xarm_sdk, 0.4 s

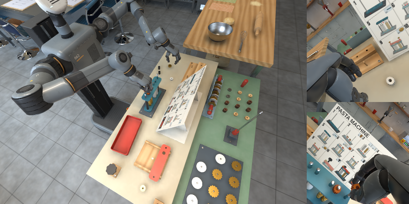R 544 -44 244, 0 0 -100, 100 9 0, 12, tips 17 31 124, 25 59 125, 6 61 125, -14 43 56. L 565 340 133, 0 0 -100, -99 -13 0, 37, tips 17 -20 124, 26 -74 124, 6 -74 124, -13 -41 67. Base. Camera 816 -445 857, -27 46 -85, 90 43 -5
right.set_servo_cartesian([544.2, -44.1, 244.2, -179.8, 0.3, 95.4])
right.set_gripper_position(108)
right.move_thumb(17.0, 31.3, 124.0)
right.move_index(24.6, 59.1, 124.5)
right.move_middle(5.6, 60.9, 125.3)
right.move_ring(-13.6, 42.9, 56.3)
left.set_servo_cartesian([564.7, 340.0, 133.5, 179.8, 0.0, -82.7])
left.set_gripper_position(332)
left.move_thumb(17.0, -20.1, 123.9)
left.move_index(26.0, -74.3, 124.5)
left.move_middle(5.6, -73.8, 124.3)
left.move_ring(-13.1, -40.7, 67.0)
base.move(0.0, 0.0, 0.0)

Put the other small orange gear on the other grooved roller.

right.set_servo_cartesian([544.3, 7.0, 212.9, -180.0, 0.1, 104.2])
right.set_gripper_position(0)
right.move_thumb(18.0, 42.5, 121.1)
right.move_index(24.6, 54.1, 123.0)
right.move_middle(5.6, 54.8, 123.1)
right.move_ring(-13.4, 43.0, 56.4)
left.set_servo_cartesian([564.5, 340.2, 133.5, 179.7, -0.1, -82.7])
left.set_gripper_position(335)
left.move_thumb(17.0, -19.8, 123.9)
left.move_index(25.9, -74.3, 124.2)
left.move_middle(5.6, -73.5, 124.4)
left.move_ring(-13.2, -40.7, 67.1)
base.move(-0.1, 0.0, 0.0)
